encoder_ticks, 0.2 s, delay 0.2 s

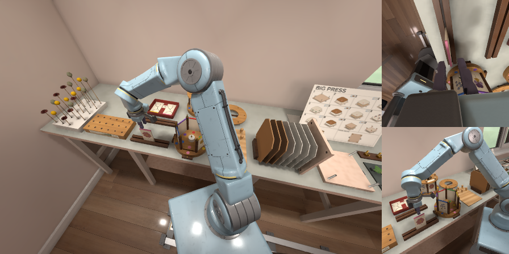R joints -2 37 42 96 -47 67 -25, 517 259 958, 1 1 -100, 87 -50 0, 22. Torso joints 473. Base. Head -18 49. Camera 14 161 1458, 63 -20 -75, -31 -95 0
2026,2466,2521,3140,1519,2816,1760,22,473,0,0,2048,1845,2602

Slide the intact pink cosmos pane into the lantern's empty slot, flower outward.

2024,2473,2516,3154,1518,2793,1777,22,473,0,0,2048,1845,2602
